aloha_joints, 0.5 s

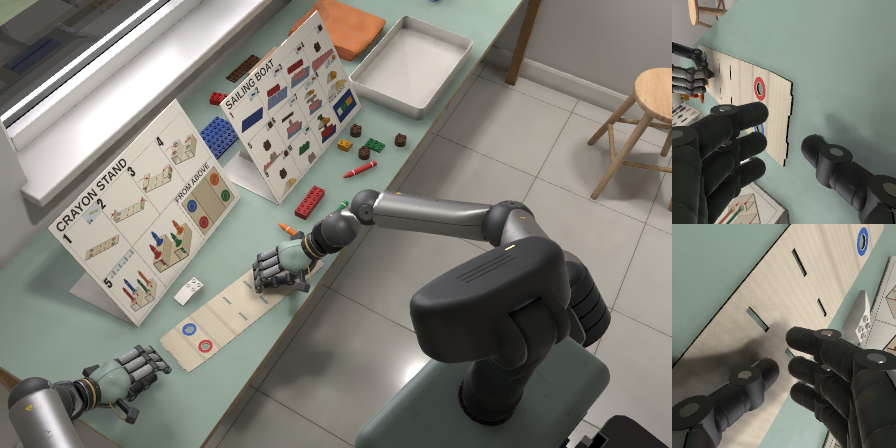R joints 43 43 -57 86 -42 -8 52, 638 -126 32, 41 58 -70, 41 57 71, 6, tips 0 -13 145, 23 11 147, 0 11 147, -23 11 147. L joints 67 37 -87 50 -56 47 16, 622 183 49, -1 -82 -58, 0 58 -82, 24, tips 0 22 145, 23 -20 146, 0 -20 146, -23 -20 146. Torso joints 716. Base. Camera -32 379 1336, 41 -45 -79, -71 -71 3
[1.164, 0.641, -1.526, 0.870, -0.975, 0.817, 0.281, 0.19, 0.000, 0.022, 0.145, 0.023, -0.020, 0.146, 0.000, -0.020, 0.146, -0.023, -0.020, 0.146, 0.742, 0.746, -1.001, 1.499, -0.734, -0.142, 0.903, 0.04, 0.000, -0.013, 0.145, 0.023, 0.011, 0.147, 0.000, 0.011, 0.147, -0.023, 0.011, 0.147, 0.716, 0.000, 0.000, 0.000]

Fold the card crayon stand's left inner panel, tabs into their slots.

[1.164, 0.639, -1.528, 0.866, -0.975, 0.819, 0.280, 0.20, 0.000, 0.022, 0.144, 0.023, -0.020, 0.146, 0.000, -0.020, 0.146, -0.023, -0.020, 0.146, 0.731, 0.733, -1.008, 1.469, -0.715, -0.133, 0.878, 0.04, 0.000, -0.012, 0.145, 0.023, 0.011, 0.146, 0.000, 0.011, 0.146, -0.023, 0.011, 0.146, 0.716, 0.000, 0.000, 0.000]
